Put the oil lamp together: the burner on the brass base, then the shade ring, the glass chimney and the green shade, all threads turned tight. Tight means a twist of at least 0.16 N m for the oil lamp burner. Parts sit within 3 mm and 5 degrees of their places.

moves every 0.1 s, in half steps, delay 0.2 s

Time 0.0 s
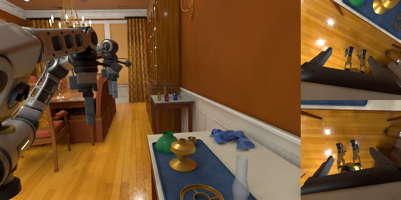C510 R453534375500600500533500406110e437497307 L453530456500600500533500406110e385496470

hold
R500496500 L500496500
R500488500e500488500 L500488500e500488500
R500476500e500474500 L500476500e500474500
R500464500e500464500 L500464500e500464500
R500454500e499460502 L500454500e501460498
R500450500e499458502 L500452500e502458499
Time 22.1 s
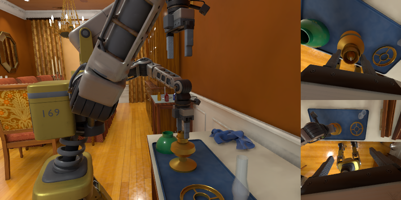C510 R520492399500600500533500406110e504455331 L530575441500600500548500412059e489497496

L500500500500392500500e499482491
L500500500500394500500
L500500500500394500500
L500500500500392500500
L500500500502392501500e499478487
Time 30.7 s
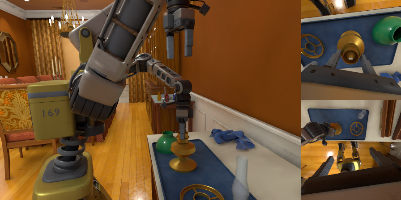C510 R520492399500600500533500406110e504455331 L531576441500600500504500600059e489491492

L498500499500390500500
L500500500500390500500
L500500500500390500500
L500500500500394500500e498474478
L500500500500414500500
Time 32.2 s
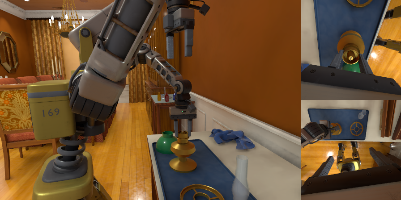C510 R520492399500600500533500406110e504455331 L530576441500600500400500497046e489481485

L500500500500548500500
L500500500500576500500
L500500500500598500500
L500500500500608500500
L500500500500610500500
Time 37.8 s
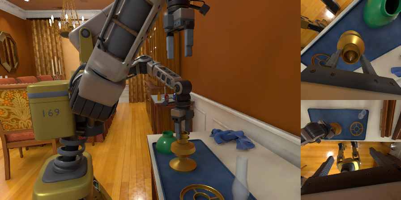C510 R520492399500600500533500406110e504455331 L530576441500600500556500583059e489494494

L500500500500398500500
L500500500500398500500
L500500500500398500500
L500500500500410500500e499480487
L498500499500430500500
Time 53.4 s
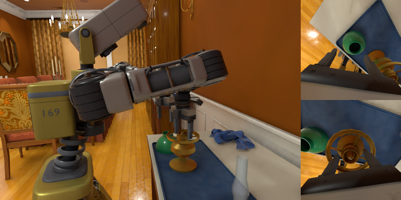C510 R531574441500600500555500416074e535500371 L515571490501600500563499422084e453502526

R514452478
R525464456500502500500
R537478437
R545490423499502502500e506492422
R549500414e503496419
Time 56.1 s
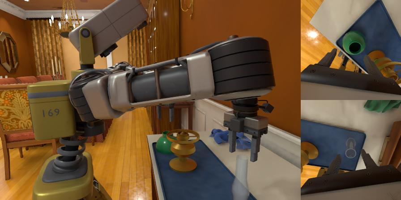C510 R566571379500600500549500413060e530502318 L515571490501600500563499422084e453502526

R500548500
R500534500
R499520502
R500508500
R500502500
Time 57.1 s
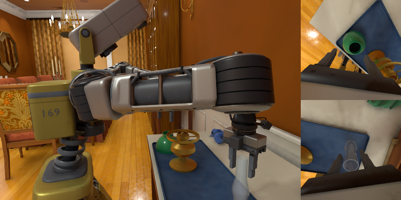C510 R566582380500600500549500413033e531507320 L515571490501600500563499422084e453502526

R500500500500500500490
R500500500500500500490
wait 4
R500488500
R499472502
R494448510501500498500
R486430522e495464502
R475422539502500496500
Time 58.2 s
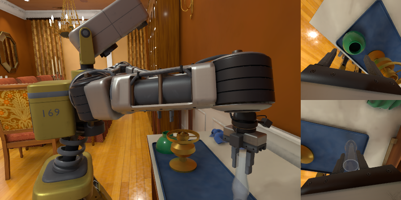C510 R566578380500600500549500413033e531505319 L515571490501600500563499422084e453502526

R464422555502500494500
R458428565504500495500
R454434570504500495500
R452438573502500494500
R451442577502500494500e504456554
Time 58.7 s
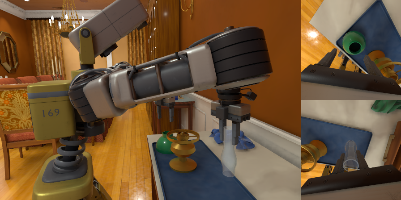C510 R557558393505600503549500413033e531495325 L515571490501600500563499422084e453502526

R450444579504500495500
R448448578504500495500
R448450578504500495500
R449452581504500495500
R446458584504500495500e488464575
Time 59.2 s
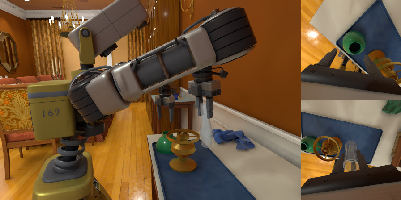C510 R543542415510599505549500413033e532484342 L515571490501600500563499422084e453502526

R447468582502500494500e483466577
R452486573502500494500e486480570
R463506558503500497500e491494559
R477520534e497502533
R490524513
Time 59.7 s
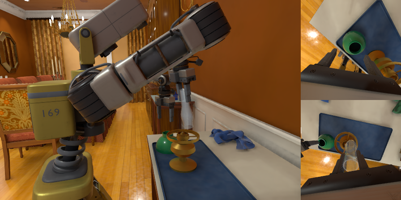C510 R529535436515599508549499413033e528477361 L515571490501600500563499422084e453502526

hold
R500504500
hold
hold
R500510500501500498500
R500518500
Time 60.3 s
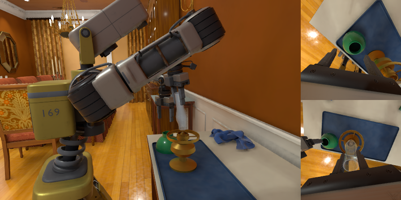C510 R527538439515599508549500413033e529478363 L515571490501600500563499422084e453502526

R500520500
R500516500
R499512497
R497506497
R496502498499500502500
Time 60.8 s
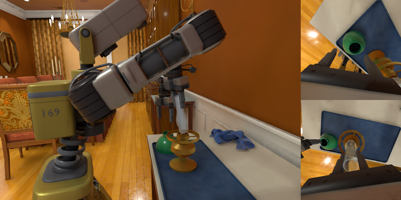C510 R527542439516598509549500413033e530480364 L515571490501600500563499422084e453502526

R498500499498500504500
R505502504494500508500
R512502507493500512500
R516504509491500516500
R518508510491500516500
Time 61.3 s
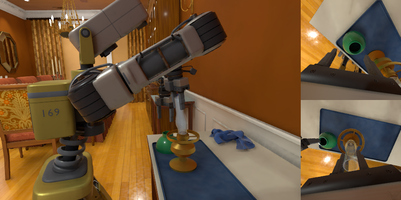C510 R527543439511599506549500413033e530482365 L515571490501600500563499422084e453502526

R512514507494500510500
R507520505496500505500
R504522502
R503524499
hold
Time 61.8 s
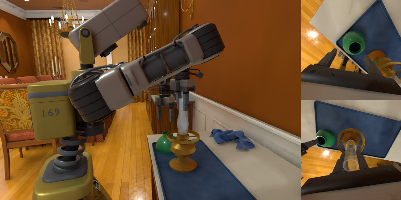C510 R530546441500600500549500413033e531486369 L515571490501600500563499422084e453502526

hold
R502516501
hold
R500514500
R500512500
R502508501
R502506501
R500504500
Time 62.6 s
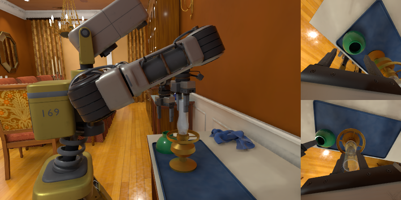C510 R531547441500600500549500413033e531487369 L515571490501600500563499422084e453502526

R500502500
hold
hold
R503500499
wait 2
R500500500501500498500
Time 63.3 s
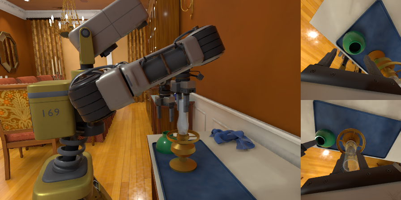C510 R531547441500600500549500413033e532487369 L515571490501600500563499422084e453502526

hold
hold
R502500501500500500527
hold
hold
hold
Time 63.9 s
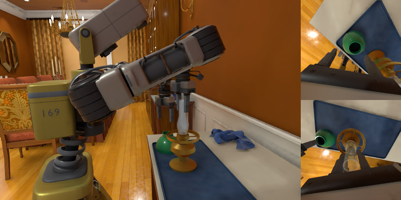C510 R531547441500600500549500413060e532487369 L515571490501600500563499422084e453502526

hold
hold
R492496494 L500502500500496500500
R479492487 L501504498498492499500
R465484479e494478482 L501506498493486497500
R454478470 L503508499489478495500
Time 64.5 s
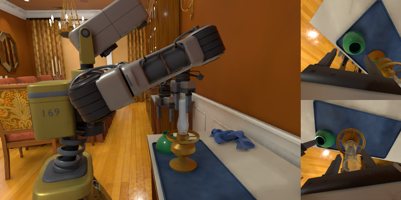C510 R529546440500600500549500413060e532486368 L515571490501600499565499424084e453502526

R457474456 L503510499487474495500
R469472444500502500500 L502510496487472495500
R487470427 L502510494486470496500
R500468416 L504510495484470496500
R512468408499502502500e491492407 L503508497484470498500
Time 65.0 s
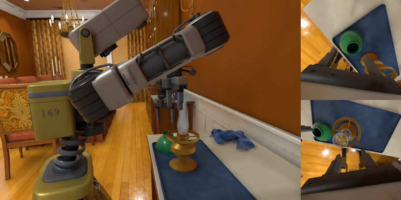C510 R520540429501600501549500413060e530480355 L515574489506599489580489441084e449505528

R516468409499504502500e485494407 L502508496484470498500e482504506
R516472416 L502508496484470498500
R515480428 L502508496483472499500
R510492450 L502508496482472501500
R505500472498502499500 L503508497483472499500
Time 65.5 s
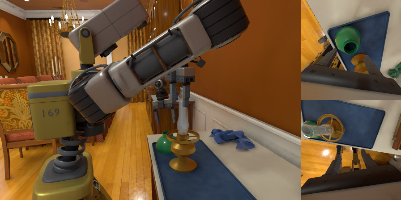C510 R523532405501600501547501412060e527480331 L516576488513596477593480469084e444508529

R503502488 L503508499482472501500
L501508498481472503500
L502508496481472503500
R500500500 L502506496481472503500
L503506497481472505500
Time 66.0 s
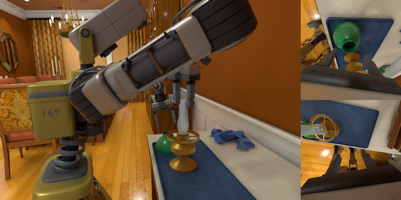C510 R524531399501600501546500411060e526481327 L517578488519592465598479498084e440511530

L503508497481474505500
L502508496479474504500
L501508498478474506500
L501508498480476507500
L502508496480476507500
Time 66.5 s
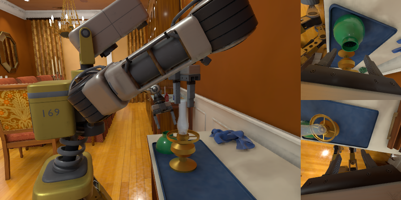C510 R524531399501600500546500411060e526481327 L517580486526585454595485527084e436514531

L502508496480478507500
L503508499482482506500
L503506499488488504500
L501504498492492503500
hold
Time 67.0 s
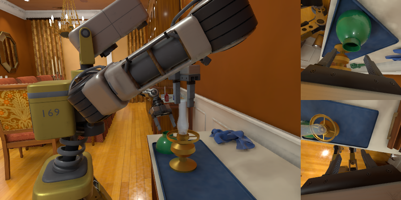C510 R524531399501600500546500411060e526481327 L518583486531577445588498547084e434516531

hold
hold
L501508498
L500518496
L502530494e513502499
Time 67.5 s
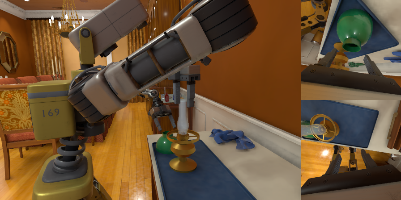C510 R524531399501600500546500411060e526481327 L518583486532576444587500549084e434517531

L502534494
L502528494
L502520496
hold
L500502500
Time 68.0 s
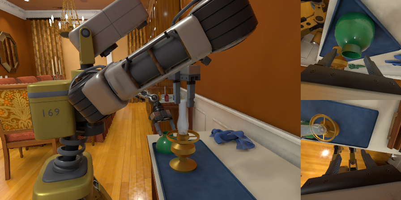C510 R524531399501600500546500411060e526481327 L518590484532577444587500549084e438518531

L500500500500500500460
L500500500500500500460
L500500500500500500460
L500500500500500500460
L500500500500500500490
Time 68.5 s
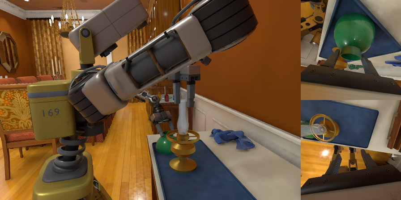C510 R524531399501600500546500411060e526481327 L518591484532577444587500549059e438518531

L500500500500500500490
L500500500500500500490
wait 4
L500488500
L500472500
L503444499
L501422498500502500500
L501404498500504500500
L502396496500504500500
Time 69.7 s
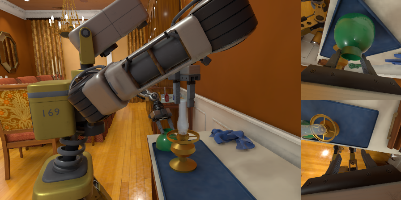C510 R524531399501600500546500411060e526481327 L519583484532577444587500549059e435515531

L500394494500504500500e492468499
L501394492500506500500
L502394490
L504394486498504499500
L505394483498506499500
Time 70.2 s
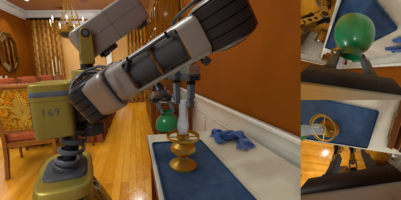C510 R524531399501600500546500411060e526481327 L519554483528577443589500545059e433508531

L507396479500506500500e523462492
L510398472500506500500e528460490
L510400465500506500500e531458487
L514408456e537456483
L516418446499504497500e541458480
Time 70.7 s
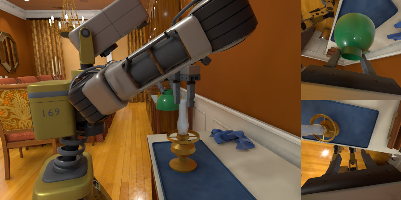C510 R524531399501600500546500411060e526481327 L520526477525577441592501540059e440498528

L518440436499506497500e542460476
L522460427e548466474
L525476415500504500500e554470470
L527486409500504500500e555470467
L526496411498504499500e554474464
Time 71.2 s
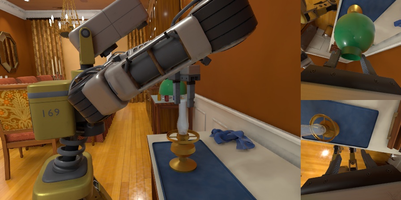C510 R524531399501600500546500411060e526481327 L525509459523577441593500537059e452487522

L523506423
L514516450
L506518476500502500500
L500512494
hold
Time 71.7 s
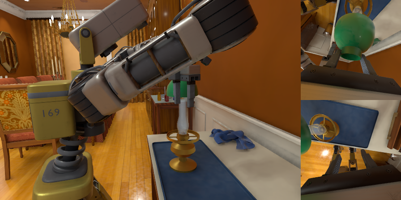C510 R524531399501600500546500411060e526481327 L531510440522577440594500534059e463484515

hold
hold
L500508500
L500522500
L502546501
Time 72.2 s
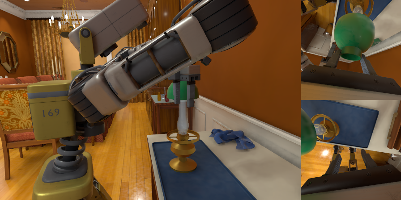C510 R524531399501600500546500411060e526481327 L531512439521577440594500533059e463484515

L499568502
L499584502
L499592502e502530512
L500594500
L500590500
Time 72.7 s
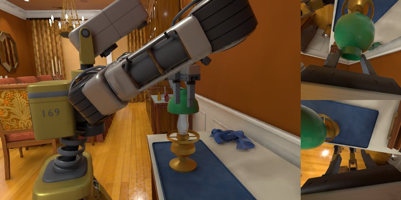C510 R524531399501600500546500411060e526481327 L531531440521577439594500534059e463492518

L497578501
L499562502
L500544500
L500530500
L498520499
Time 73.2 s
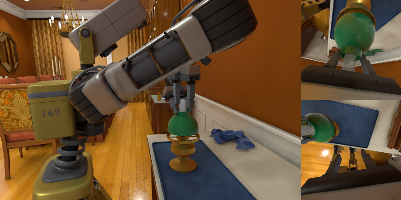C510 R524531399501600500546500411060e526481327 L531551440521577439594500533059e465500520

L498516499
L500512500
L502510501
L500506500
hold
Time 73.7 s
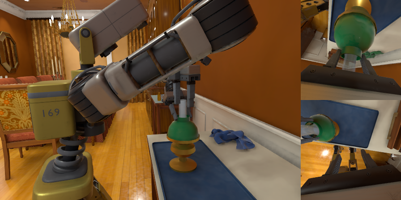C510 R524531399501600500546500411060e526481327 L531556439521577440594500533059e466502520

hold
L499500502500500500500
hold
L500502500500500500525
hold
hold
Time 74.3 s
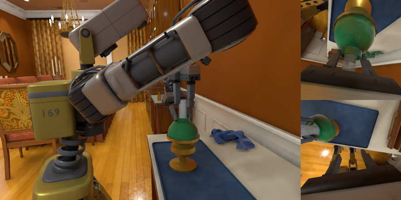C510 R524531399501600500546500411060e526481327 L531556440522576439594500534067e466502520

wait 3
L498492506
L494480515e484488506
L490464528e474484511
L486450540
L481436551
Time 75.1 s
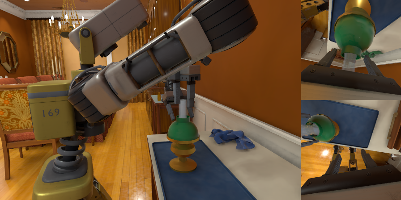C510 R524531399501600500546500411060e526481327 L530553442522577439594500534084e462500521

L479428556
L482432553
L483444545
L489462532
L494476519
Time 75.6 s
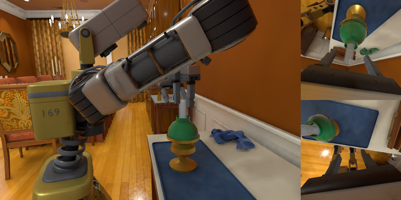C510 R524531399501600500546500411060e526481327 L525536456522576439594500534084e450498526

L499488508
hold
hold
hold
hold
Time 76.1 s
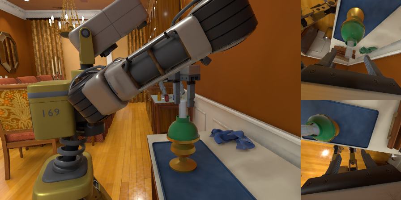C510 R524531399501600500546500411060e526481327 L524531459522576439594500534084e449497526

hold
hold
hold
hold
hold
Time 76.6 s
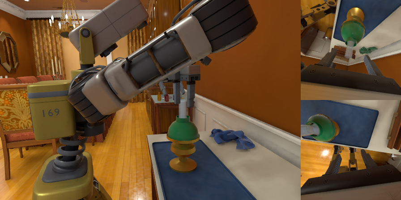C510 R524531399501600500546500411060e526481327 L524531459522576439594500534084e449497526

hold
hold
hold
hold
hold
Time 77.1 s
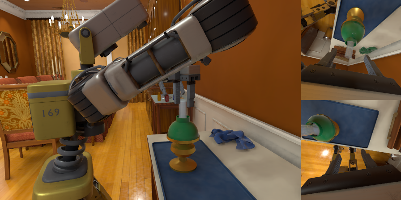C510 R524531399501600500546500411060e526481327 L524531459522576439594500534084e449497526

done
